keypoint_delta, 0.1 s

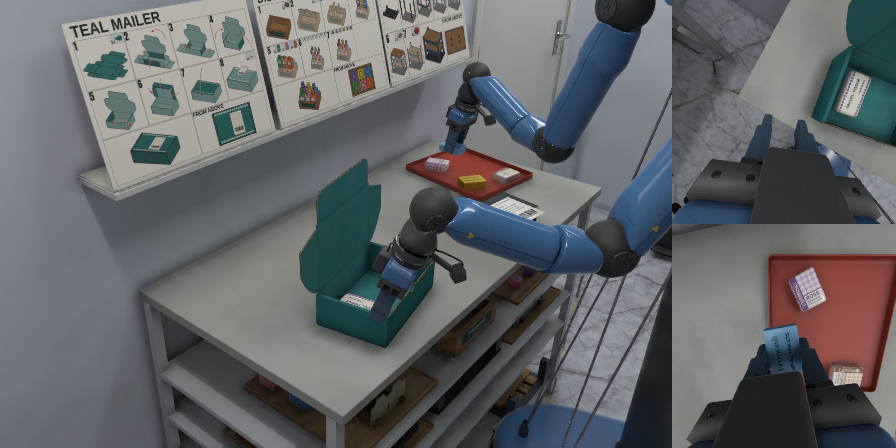R 348 716 1799, -17 97 16, 63 -2 78, 42. L 81 685 944, -33 94 12, 34 0 94, 34. Base. Camera 840, 0 48 88, 100 0 0

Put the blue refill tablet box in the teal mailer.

R480498447507500503493501489 L500500500
